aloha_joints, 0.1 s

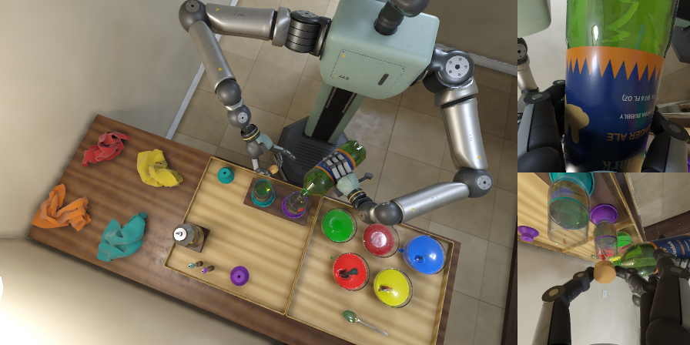R joints 122 79 -123 131 -37 9 -4, 492 -186 265, 37 64 -67, -86 51 1, 23, tips 0 -20 144, 23 78 145, 0 21 146, -23 78 145. L joints 72 37 -82 94 -70 52 19, 384 13 200, -65 -67 -37, 26 26 -93, 78, tips 0 56 143, 23 -42 147, 0 -41 147, -23 -39 147. Torso joints 811. Base. Camera 769 -135 1232, -25 -10 -96, -33 94 -1
[1.251, 0.639, -1.431, 1.644, -1.213, 0.902, 0.331, 0.62, 0.000, 0.056, 0.143, 0.023, -0.042, 0.147, 0.000, -0.041, 0.147, -0.023, -0.039, 0.147, 2.122, 1.379, -2.146, 2.281, -0.647, 0.164, -0.064, 0.18, 0.000, -0.020, 0.144, 0.023, 0.078, 0.145, 0.000, 0.021, 0.146, -0.023, 0.078, 0.145, 0.811, 0.000, 0.000, 0.000]

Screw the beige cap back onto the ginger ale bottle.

[1.256, 0.645, -1.427, 1.659, -1.207, 0.884, 0.330, 0.51, 0.000, 0.009, 0.136, 0.023, -0.015, 0.141, 0.000, -0.012, 0.140, -0.023, -0.012, 0.140, 2.122, 1.381, -2.146, 2.283, -0.647, 0.163, -0.065, 0.06, 0.000, 0.016, 0.125, 0.023, 0.078, 0.145, 0.000, -0.033, 0.103, -0.023, 0.077, 0.145, 0.811, 0.000, 0.000, 0.000]
